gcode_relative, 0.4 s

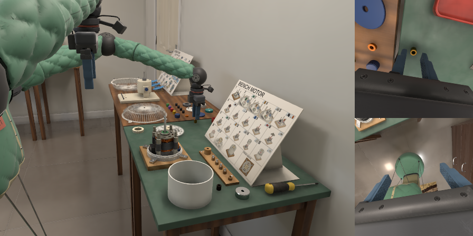R 453 -182 369, 0 0 -100, 0 -100 0, 110. L 919 366 39, 0 0 -100, 9 -100 0, 31. Camera 511 -947 540, 21 91 -35, 98 -22 3

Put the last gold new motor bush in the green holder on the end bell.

T1 G91 G1 X0.4 Y0.1 Z-0.1
T2 G91 G1 X-0.2 Y0.7 Z-11.2
